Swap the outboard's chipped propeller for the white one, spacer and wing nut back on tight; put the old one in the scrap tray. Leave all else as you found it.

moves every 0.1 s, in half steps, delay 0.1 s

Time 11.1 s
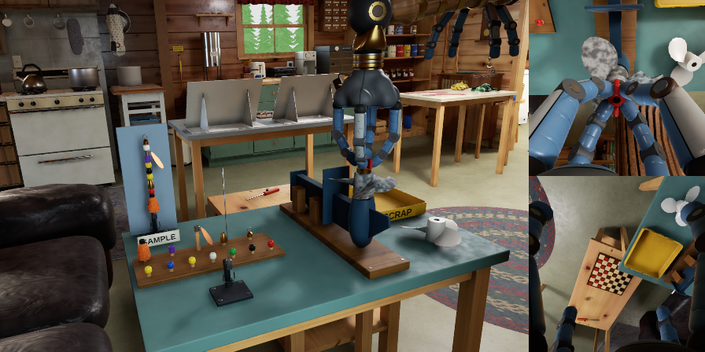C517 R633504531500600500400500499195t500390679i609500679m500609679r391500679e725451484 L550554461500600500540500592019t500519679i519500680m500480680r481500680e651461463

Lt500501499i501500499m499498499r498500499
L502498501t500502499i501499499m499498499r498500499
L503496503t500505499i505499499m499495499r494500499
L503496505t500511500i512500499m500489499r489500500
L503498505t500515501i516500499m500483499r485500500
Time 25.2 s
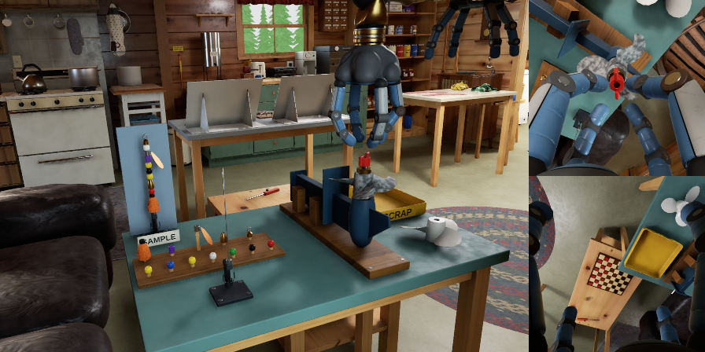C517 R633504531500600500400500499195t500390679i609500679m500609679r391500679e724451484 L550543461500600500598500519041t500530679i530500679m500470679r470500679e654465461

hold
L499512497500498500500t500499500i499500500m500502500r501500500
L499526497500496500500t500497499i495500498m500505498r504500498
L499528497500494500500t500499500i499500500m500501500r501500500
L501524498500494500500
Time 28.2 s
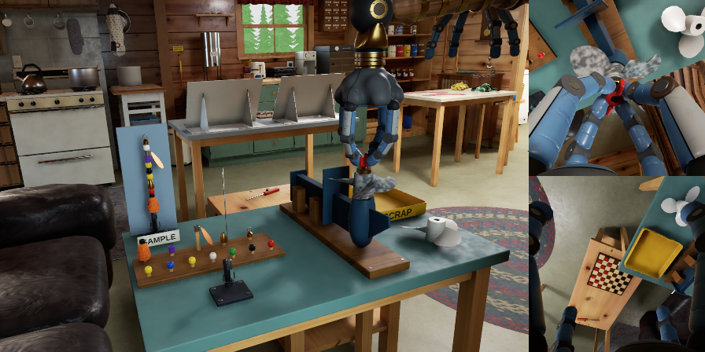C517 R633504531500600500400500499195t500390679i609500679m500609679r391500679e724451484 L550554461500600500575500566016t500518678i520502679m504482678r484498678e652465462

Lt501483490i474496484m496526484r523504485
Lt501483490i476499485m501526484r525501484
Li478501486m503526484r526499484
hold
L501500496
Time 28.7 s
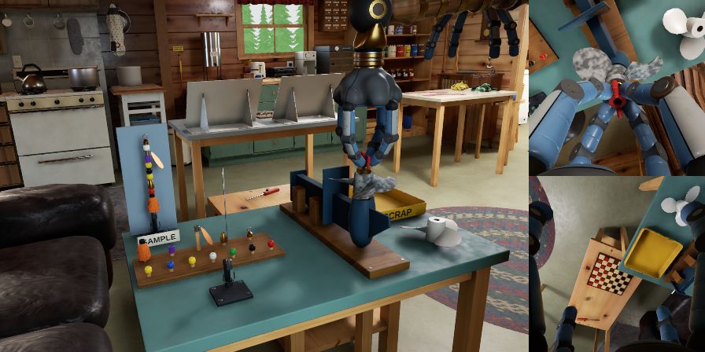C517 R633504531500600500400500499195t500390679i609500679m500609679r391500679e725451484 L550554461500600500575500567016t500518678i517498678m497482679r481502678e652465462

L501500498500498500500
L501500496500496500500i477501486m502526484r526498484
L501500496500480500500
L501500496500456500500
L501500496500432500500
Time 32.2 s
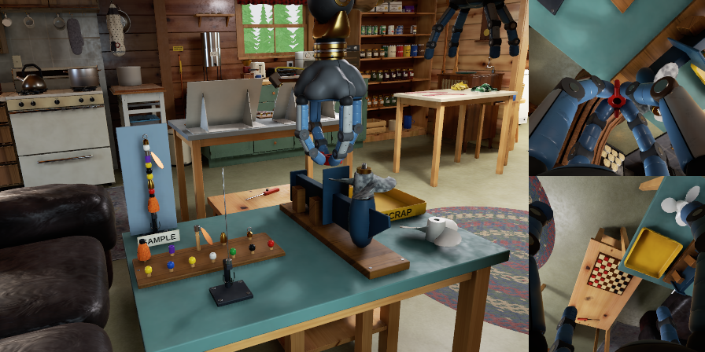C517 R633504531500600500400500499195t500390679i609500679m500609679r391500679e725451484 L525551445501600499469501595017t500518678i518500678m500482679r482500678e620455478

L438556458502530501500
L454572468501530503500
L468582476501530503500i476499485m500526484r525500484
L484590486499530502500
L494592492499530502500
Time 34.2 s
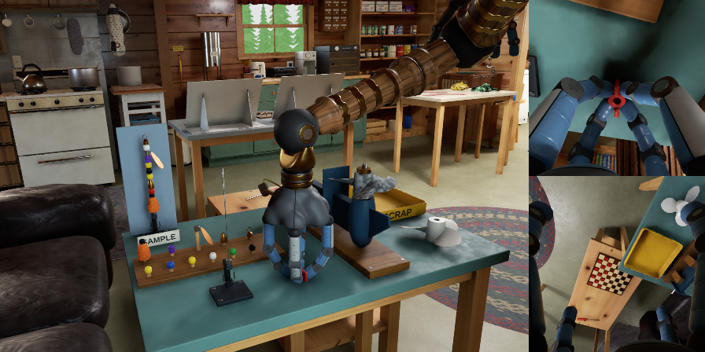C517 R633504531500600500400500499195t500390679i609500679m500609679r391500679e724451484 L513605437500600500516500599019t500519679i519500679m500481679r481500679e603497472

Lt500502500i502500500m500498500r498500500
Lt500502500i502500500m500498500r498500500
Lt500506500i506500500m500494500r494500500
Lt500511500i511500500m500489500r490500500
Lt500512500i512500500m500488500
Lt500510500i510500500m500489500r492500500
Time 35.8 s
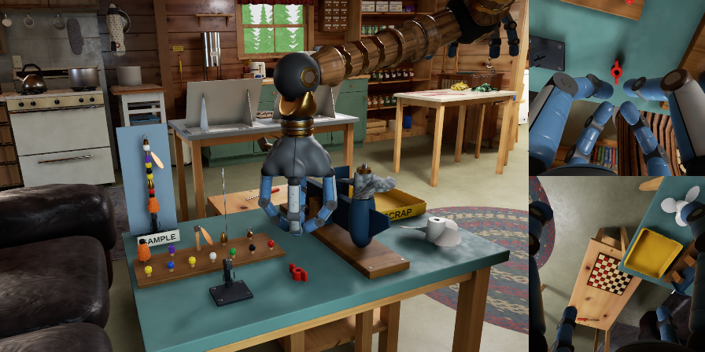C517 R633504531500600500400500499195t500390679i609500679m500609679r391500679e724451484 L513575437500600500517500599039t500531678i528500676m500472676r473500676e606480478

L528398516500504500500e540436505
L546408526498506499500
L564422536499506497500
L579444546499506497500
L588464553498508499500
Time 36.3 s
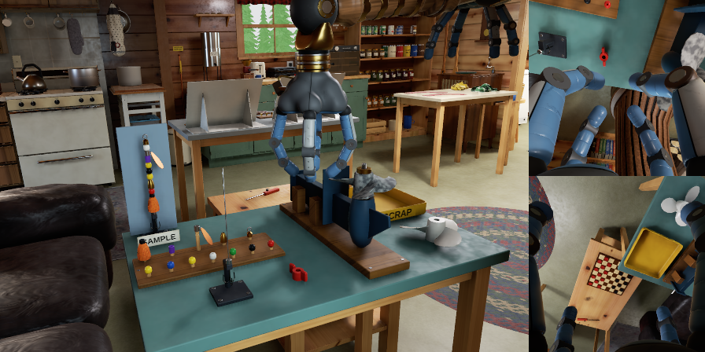C517 R633504531500600500400500499195t500390679i609500679m500609679r391500679e724451484 L525550445500600501522500598050t500535679i535500679m500465679r465500679e626463476

L589482555500508500500
L584494552500506500500e596476452
L572510543501506498500e577484459
L556522534501506498500e553496467
L532534519501506498500e530516481
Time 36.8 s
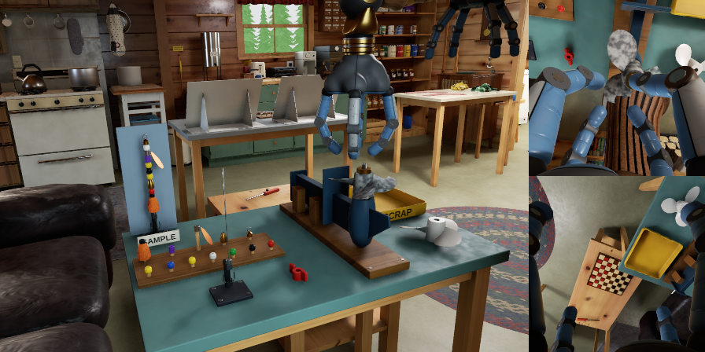C517 R633504531500600500400500499195t500390679i609500679m500609679r391500679e724451484 L547549459499600500528500596050t500535679i535500679m500465679r465500679e650458464

L513540506501506498500e509528492
L502538501500504500500e496522499
L499532497e496522499
L499524497e494520500
L501518496
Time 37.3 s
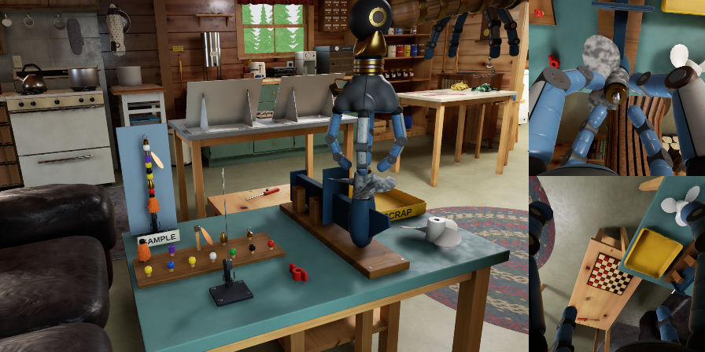C517 R633504531500600500400500499195t500390679i609500679m500609679r391500679e724451484 L550559461500600499531501595050t500535679i535500679m500465679r465500679e651465463

L501512496
L501506498t500496500i498500500m500503500r503500500
L499502497t500494500i495500500m500505500r505500500
L499502497t500494500m500505500
Lt500494500i495500500m500505500r505500500
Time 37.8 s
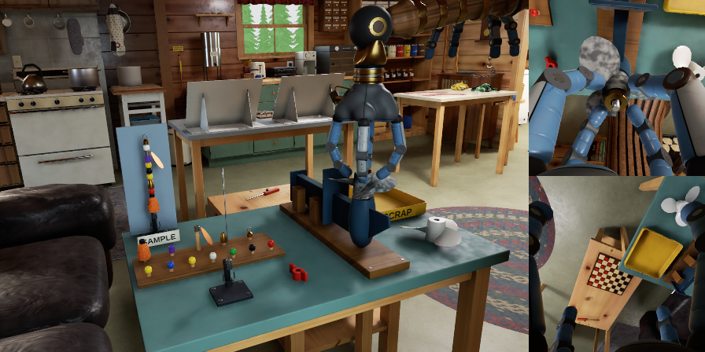C517 R633504531500600500400500499195t500390679i609500679m500609679r391500679e724451484 L550561461500600500531501595043t500531679i533500679m500468679r468500679e651466463

Lt500494500i495500500m500505500r505500500
Lt500494500i495500500m500505500r505500500
Lt500500499i495500500m500506500r505500500
Li498500500m500501500r500500499
Lt500491496i492499496m500509495r509500496
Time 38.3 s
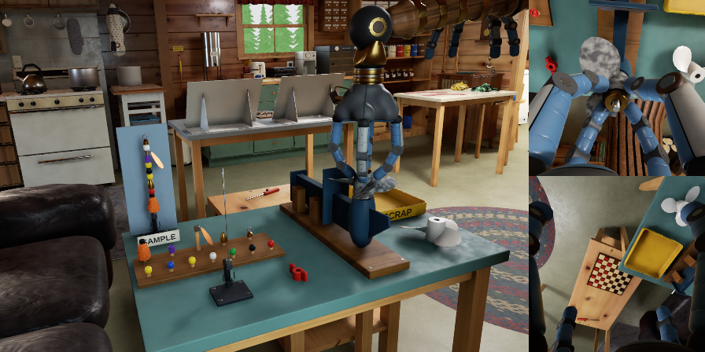C517 R633504531500600500400500499195t500390679i609500679m500609679r391500679e724451484 L550561461499600500531500595035t500528679i528501680m500472680r473500680e651466463

Lt500485494i484499491m500517491r517500491
Lt500483493i481499490m500520490r520500490
Lt500485493m500520490
Lm500520489
Li481500490m500521489r519501490
L499492497t500485493r520501490
L499482497
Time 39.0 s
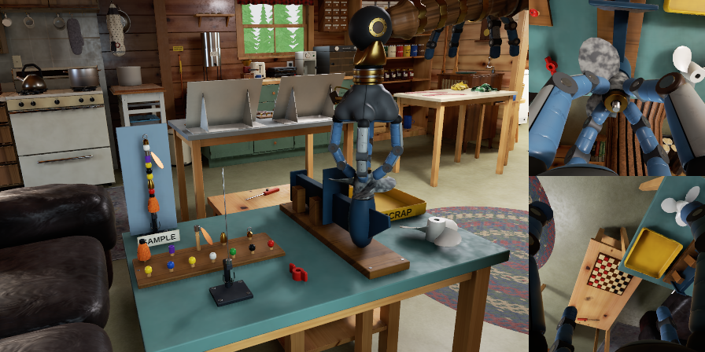C517 R633504531500600500400500499195t500390679i609500679m500609679r391500679e725451484 L550561461500600500531500595032t500525679i526500678m500473679r474500679e651466463

L501466496t500484492i479500489m500523488r522500489
L501454496
L499442497r522500488
L501432498
L503420505e503450499
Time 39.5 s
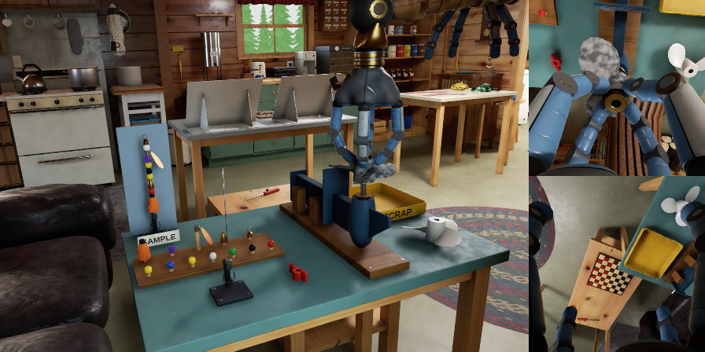C517 R633504531500600500400500499195t500390679i609500679m500609679r391500679e725451484 L550550461500600500531500595032t500525679i526500678m500473679r474500679e652458463

L507418517e508444496
L517442550
L528472579
L534490594
L535496596e510496491
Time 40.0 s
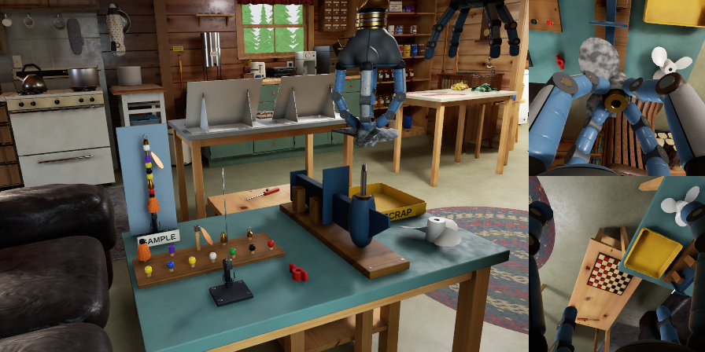C517 R633504531500600500400500499195t500390679i609500679m500609679r391500679e724451484 L554535474500600499531501595032t500525679i526500678m500473679r475500679e657449460

L533498596e506496496
L534496594e500500500
L534500594e497502503
L533510591e489512509
L531520591e485520512
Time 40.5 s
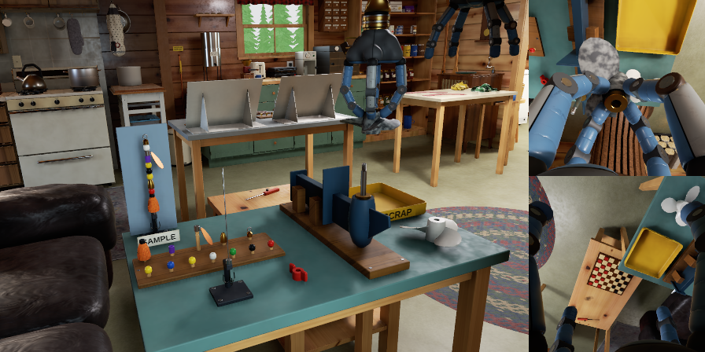C517 R633504531500600500400500499195t500390679i609500679m500609679r391500679e725452484 L564536502499600499531501595032t500525679i526500678m500473679r475500679e657450459

L529532588e482524517
L528554575
L523570563
L516582546e473550516
L509592530e475552513
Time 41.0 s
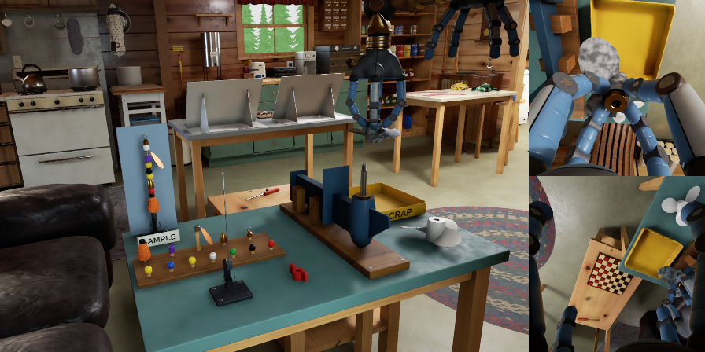C517 R633504531500600500400500499195t500390679i609500679m500609679r391500679e725452484 L571550524499600498531502595032t500525679i526500678m500473679r475500679e653459463

L506594515e478556507
L501592503e479558506
L499586497e482552502
L499578496i479501489m500523487r522502488e480548504
L499566496
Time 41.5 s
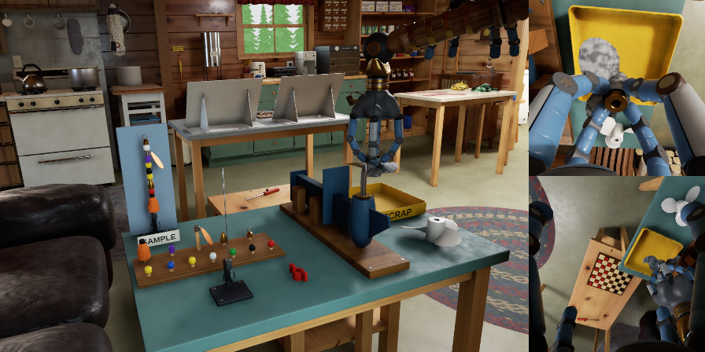C517 R633504531500600500400500499195t500390679i609500679m500609679r391500679e725451484 L572576527499600499531501595032t500525679i526500678m500473679r475500679e648473463

L499558496
L497548497
L499540497
L499532497
L501526498e486514504
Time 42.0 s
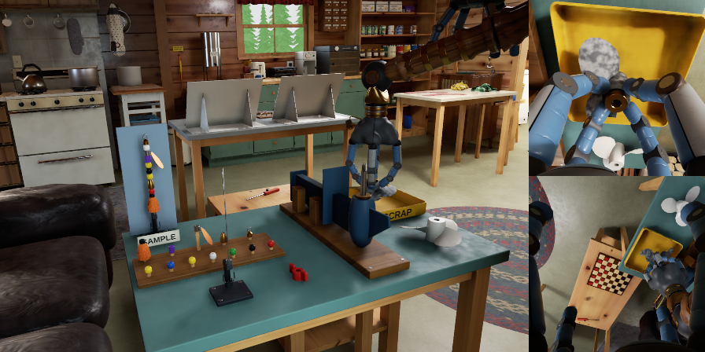C517 R633504531500600500400500499195t500390679i609500679m500609679r391500679e725451484 L572591527500600499531501595032t500525679i526500678m500473679r474500679e645482463

L501518498
L501510496
L499506496
L499504497t500488494i484500492m500517491r517501491
L501502498t500496498i495500497m500506497r506500497
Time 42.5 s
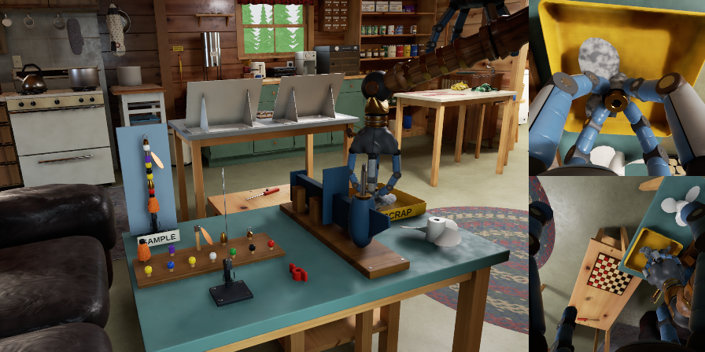C517 R633504531500600500400500499195t500390679i609500679m500609679r391500679e725451484 L572595527500600499531501595032t500525679i526500678m500473679r474500679e644483463

L501500498t500501500i501500500m500499500r499500500
Li501500500m500499500r499500500
Lt500502500i501500500m500499500r498500500
Lt500502500i502500500m500499500r498500500
Lt500507500i505500500m500495500r494500500
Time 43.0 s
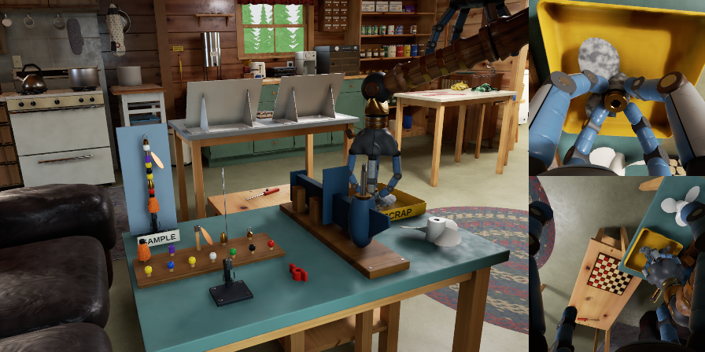C517 R633504531500600500400500499195t500390679i609500679m500609679r391500679e725451484 L572596527500600500531501595037t500527679i529500679m500470679r472500679e644484463

Lt500508500i509500500m500491499r493500500
Li506500500m500493499
Lt500503499i503500500m500498500
Lt500500499i499500500m500502500r499500500
L499494497
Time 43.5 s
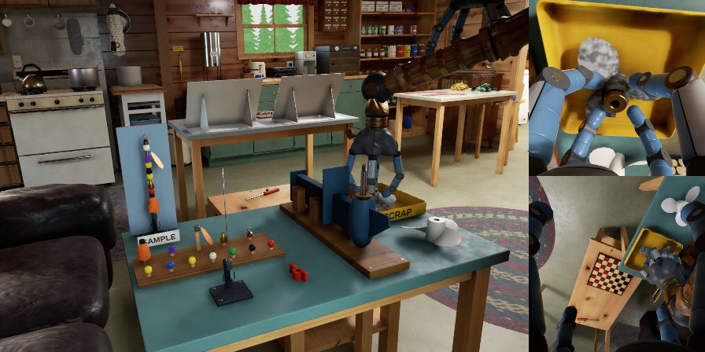C517 R633504531500600500400500499195t500390679i609500679m500609679r391500679e725451484 L572596527500600500531501595051t500535679i536500679m500464679r465500679e644484463

L499488497t500499500
L499488496
L499490496t500498500i498500500m500502500r503500500
L499492497t500495500i495500500m500504500r506500500
L499494497m500504500
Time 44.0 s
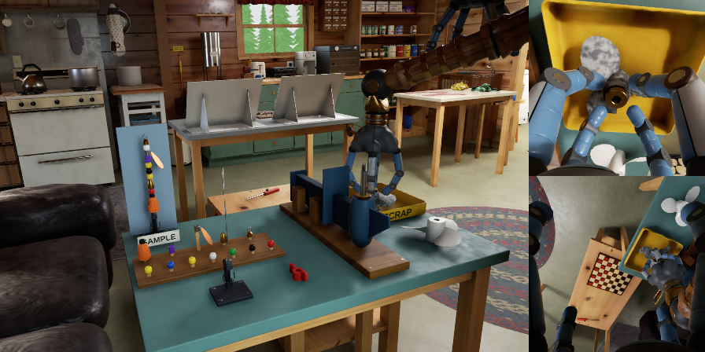C517 R633504531500600500400500499195t500390679i609500679m500609679r391500679e725451484 L572593527500600500531500595046t500532679i533500679m500467679r467500679e645482463

Lt500495500i495500500m500504500r506500500
Lt500495500i495500500m500504500r506500500
Lt500495500i495500500m500504500r506500500
Lt500495500i495500500m500505500r506500499
Lt500495500i495500500m500505500r506500499
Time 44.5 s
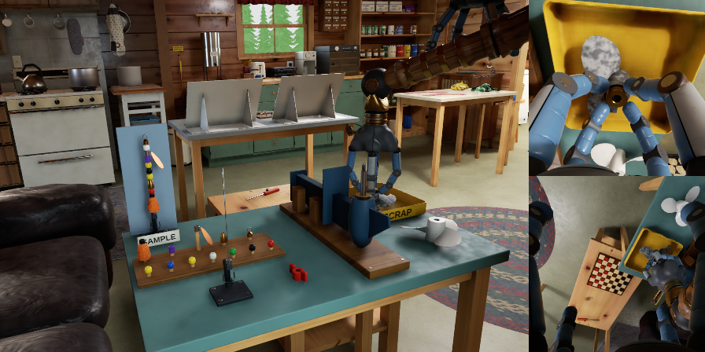C517 R633504531500600500400500499195t500390679i609500679m500609679r391500679e725451484 L572593527500600500531501595032t500524679i526500679m500473679r476500679e645482463

Lt500495500i495500500m500505500r506500500
Lt500501500i498500500m500505500r500501500
Li500500499m500502500
L499498497t500494497i492500496m500506497r508500496
L501490498t500488495i485500493m500511494r516500493
L501478496m500512493
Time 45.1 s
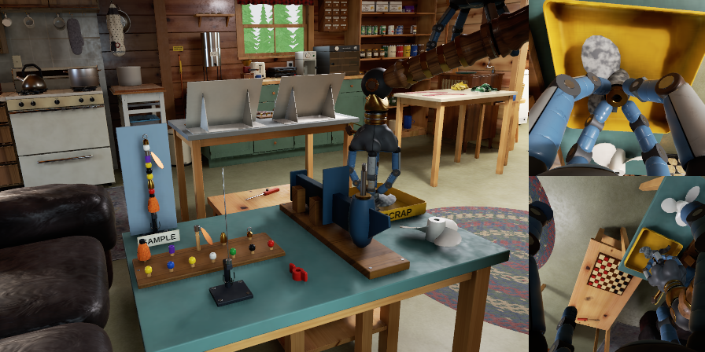C517 R633504531500600500400500499195t500390679i609500679m500609679r391500679e725451484 L572593527500600500531501595025t500522679i523500679m500478679r478500679e645482463

L504464487501502498500t500491496
L513456475501506498500
L524464453500506500500r514500493e538478481
L534476429499506502500t500491495i486500493m500512494r515500492e553482467
L540482419499508502500t500489495i484500492m500514493r516500491e559488457
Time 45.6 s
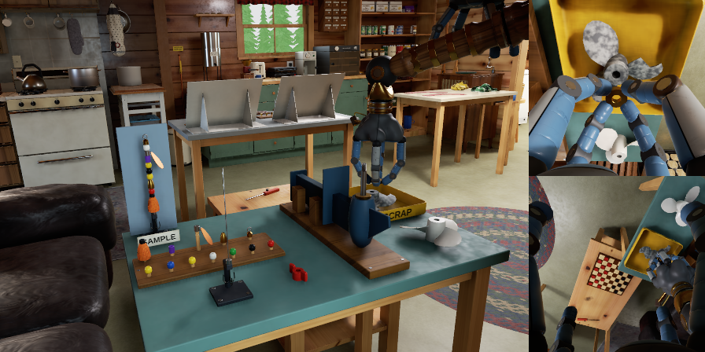C517 R633504531500600500400500499195t500390679i609500679m500609679r391500679e725452484 L576584519500600500535500594024t500522679i522500679m500478678r479500679e656476457

L541486415498508499500t500488494i483500491m500516492r518500490e556494453
L541486415498508499500i482500490m500516491r519500489e551492454
L541488415498508499500e556490447
L543486415498508499500e552488446
L541486415498506499500e548488446
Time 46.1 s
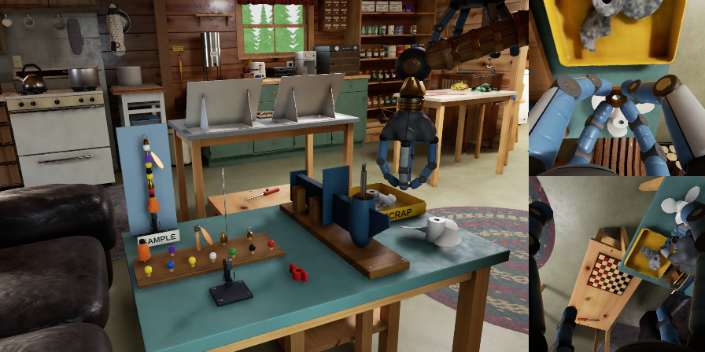C517 R633504531500600500400500499195t500390679i609500679m500609679r391500679e724451484 L588580496500600501542499591023t500521679i522499679m500478678r479500679e673472442

L537488422498506499500e540492450
L533490433498508499500e534492455
L527490444498508499500
L522492455498508499500
L516496465498508499500
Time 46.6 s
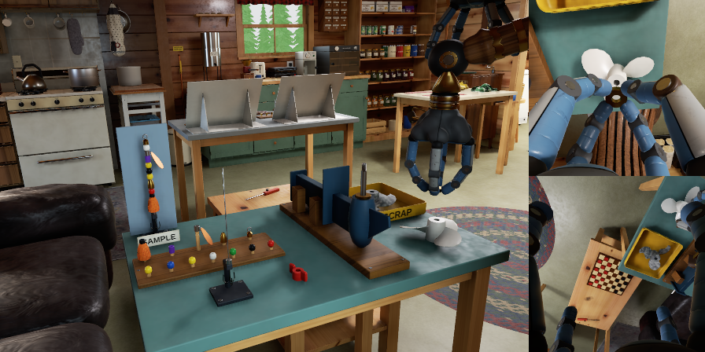C517 R634504531500600500400500499195t500390679i609500679m500609679r391500679e724452484 L598577477500600501549499587023t500521679i522499679m500478678r479500679e684470428

L511496474498506499500
L505496485498504499500
hold
L498500499
hold
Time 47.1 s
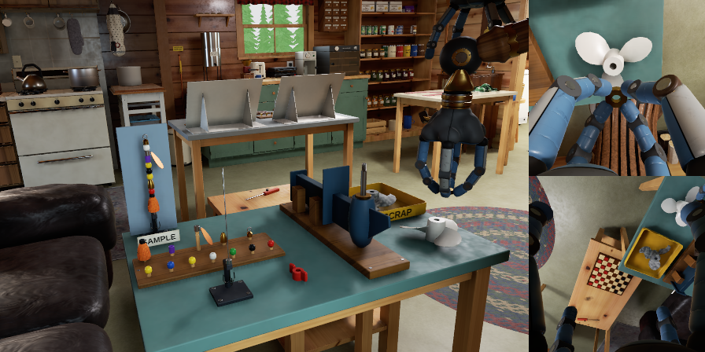C517 R634504531500600500400500499195t500390679i609500679m500609679r391500679e724452484 L600576473500600500552500585023t500521679i522499679m500478678r479500679e685470425

hold
hold
L497498497
Lt500488493m500515492
hold
hold
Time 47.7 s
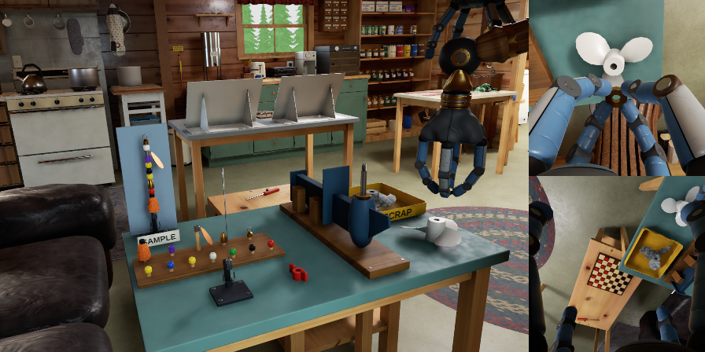C517 R634504531500600500400500499195t500390679i609500679m500609679r391500679e724452484 L600576473500600500552500585023t500521679i522499679m500478678r479500679e685470425

L495510503
L493524508
L490538511
L489544513
L493540508
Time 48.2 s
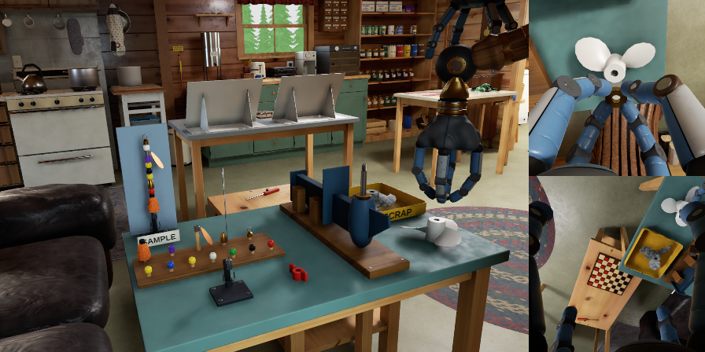C517 R634504531500600500400500499195t500390679i609500679m500609679r391500679e724452484 L598583475500600499552501585023t500521678i522499679m500478678r479499679e682475428

L497532503
L497528501
L497524497
L499520497
L501514498
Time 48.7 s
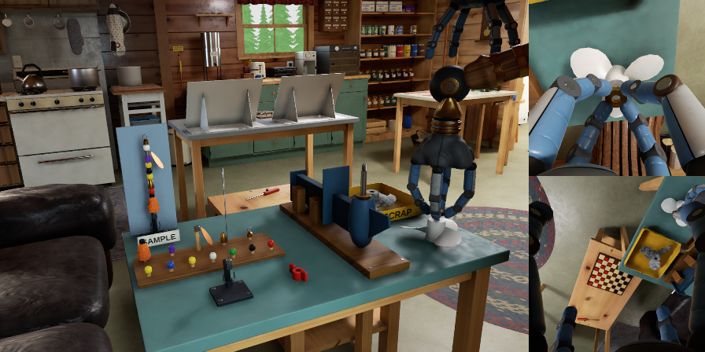C517 R634504531500600500400500499195t500390679i609500679m500609679r391500679e724452484 L597592476500600499552501585023t500521678i522499679m500478678r479499679e680480429

L499508497
L499504497t500491496i486500493m501511495r514499493
L499504497t500497499i495500498m500504499r505500498
Lt500501500i501500500m500499500r499500500
Lt500501500
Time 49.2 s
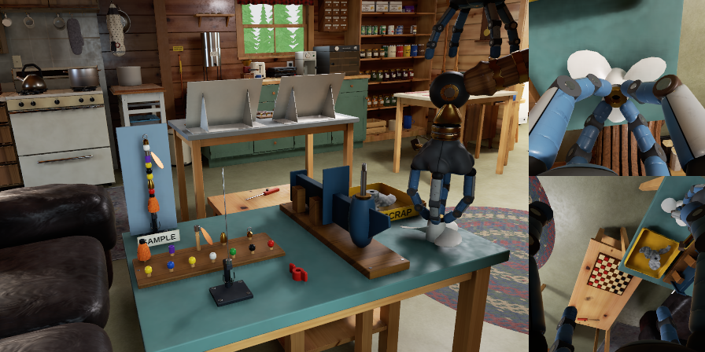C517 R633504531500600500400500499195t500390679i609500679m500609679r391500679e724452484 L598594477500600500552500585025t500521679i523499679m500477679r479499679e680481429

Lt500502499i502500500m500499499r499500499
Lt500502499i502500499m500498499r498500499
Lt500506500i506500500m500494500r493501500
Lt500511500i512500500m500488500r487501500
Li510501500m500491500r489501500
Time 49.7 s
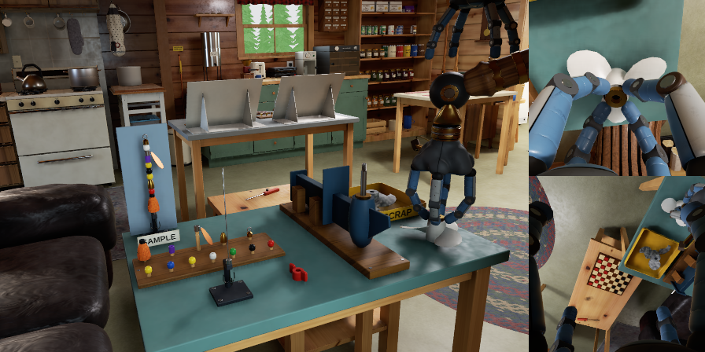C517 R633504531500600500400500499195t500390679i609500679m500609679r391500679e724452484 L598594476500600500552500585034t500527678i527499679m500472678r474499679e680481429

Lt500506500m500494500
hold
L498500499
L498504499
L499508497
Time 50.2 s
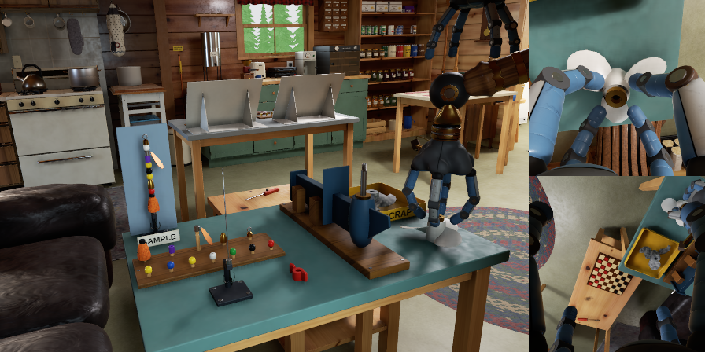C517 R633504531500600500400500499195t500390679i609500679m500609679r391500679e724452484 L597594477500600500552500585050t500535679i536500678m500465678r465500679e680482429

L499508497
L499506497t500498500i498500500m500502500r502500500
L499504497t500496500i496500500m500504500r505500500
L499504497t500496500
Lt500496500i496500500m500504500r505500500
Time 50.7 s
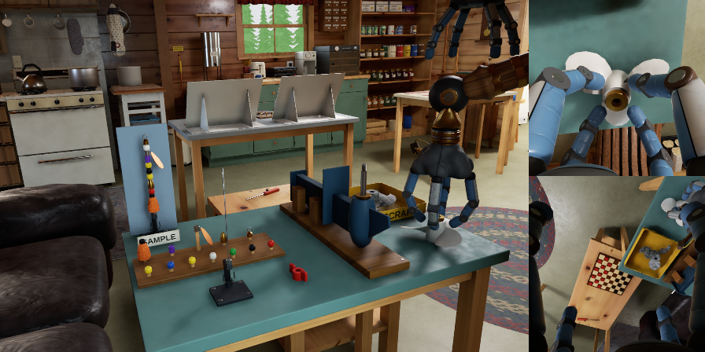C517 R633504531500600500400500499195t500390679i609500679m500609679r391500679e724452484 L597596476500600500552500585045t500532679i533500679m500467678r467500679e680483429

Lt500496500i496500500m500504500r505500500
Lt500496500i496500500m500504500r505500500
Lt500496500i496500500m500504500r505500500
Lt500501500i496500500m500504500r505500500
Li499500500m500504500r501500500
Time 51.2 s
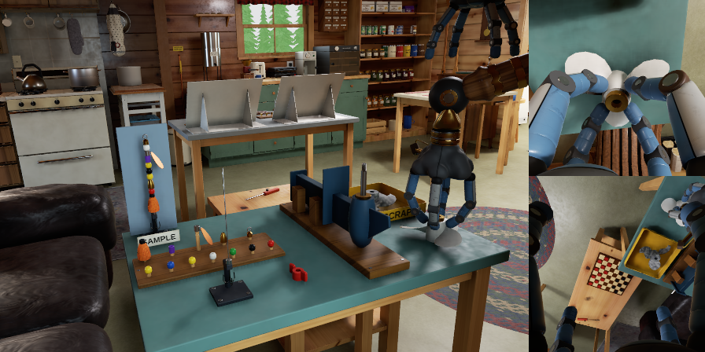C517 R634504531500600500400500499195t500390679i609500679m500609679r391500679e724452484 L597596476500600500552500585036t500528679i528500679m500472679r473500680e680483429

Lt500496498i495500498m500504498r506500497
Lt500489496i487500494m500512494r514500493
L498498499t500484493i479500489m500519489r522500488
L498490499t500485493i478500489m500521489r522500488
L499478497t500490496i485500493m500514493r515500492
L499460497t500489495i484500492m500516492r517500491
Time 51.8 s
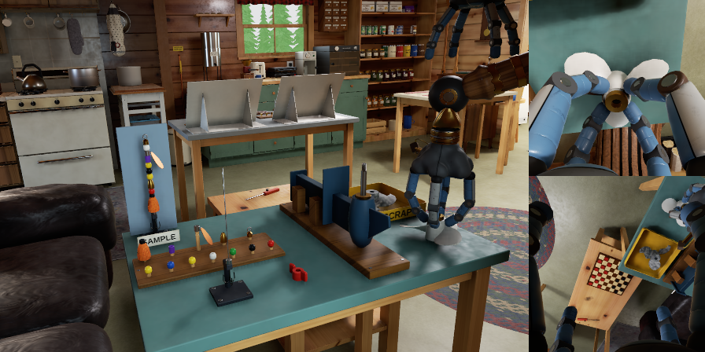C517 R633504531500600500400500499195t500390679i609500679m500609679r391500679e724452484 L597595476500600500552500585032t500526678i527500678m500474678r475500679e680482429

L499442497t500490495i486500493m500514493r515499492
L499422497t500488494i483500491m500516492r517499491
L498408499t500487493i481500490m500518491r520499490
L498400499t500486492i479500488m500520489r522499488e511434506
L499396497i479500489
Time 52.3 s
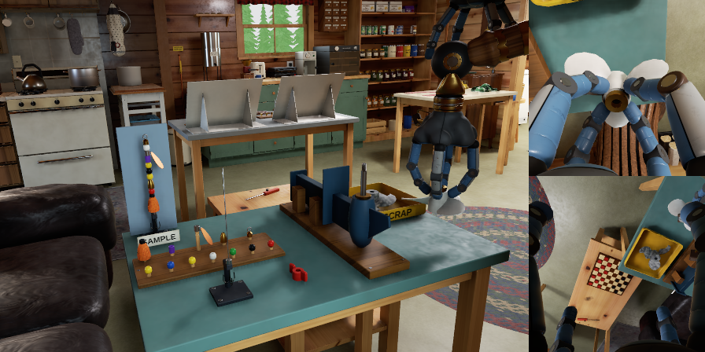C517 R633504531500600500400500499195t500390679i609500679m500609679r391500679e724451484 L597573476500600500552500585032t500526678i527500678m500474678r475500679e684468428

L495394496
L485396495
L470402490
L451412483e482454534
Re495502503 L429428478e468464552
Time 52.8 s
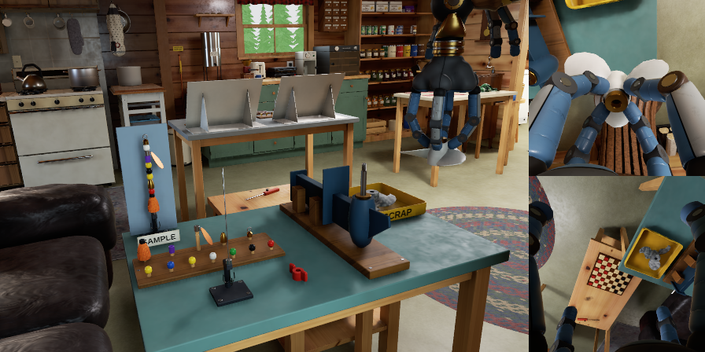C517 R634504531500600500400500499195t500390679i609500679m500609679r391500679e724451484 L591545474500600500552500585032t500526678i527500678m500474678r475500679e683452431

L414448473e454478567
L405470470
L401484467
L403492467
L411496470e429514571
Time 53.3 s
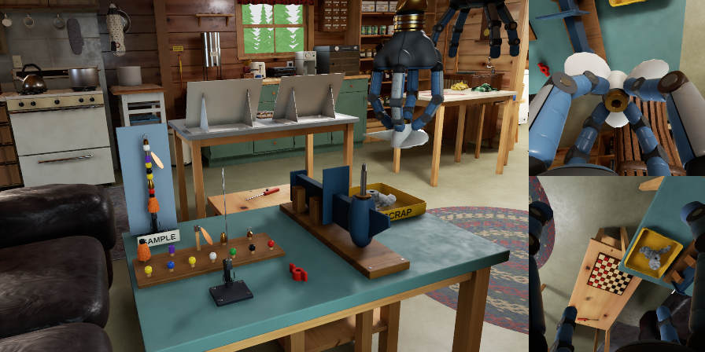C517 R633504531500600500400500499195t500390679i609500679m500609679r391500679e725452484 L566537466500600500552500585032t500526678i527500678m500474678r475500679e667451451

L423498472e431510561
L434502476e439510549
L453512482
L472520488
L487518494
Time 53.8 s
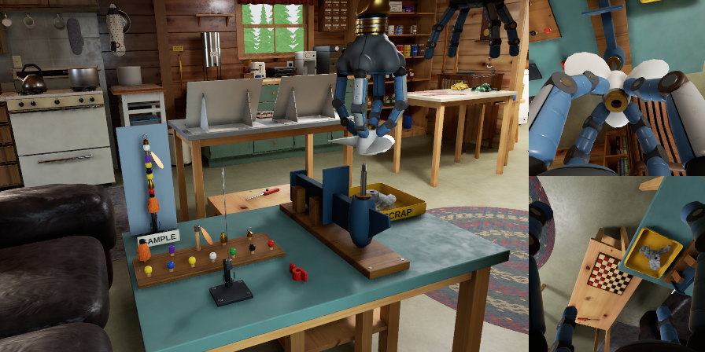C517 R633504531500600500400500499195t500390679i609500679m500609679r391500679e725452484 L550540461501600500552500585032t500526678i527500678m500474678r475500679e653454463

L497512497
L501506498
hold
Lt500486493i480499489m499520490r521498488
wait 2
L503500499
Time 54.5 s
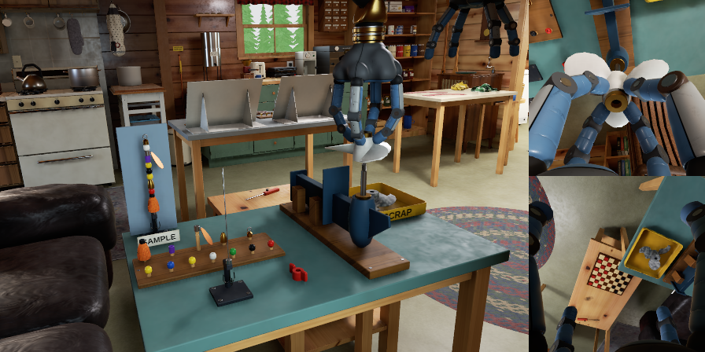C517 R633504531500600500400500499195t500390679i609500679m500609679r391500679e724452484 L550542461500600500552500585032t500525678i527500678m500474678r475500679e652456463

L504504499
L503506499
L501508498
L501508496
L501508496
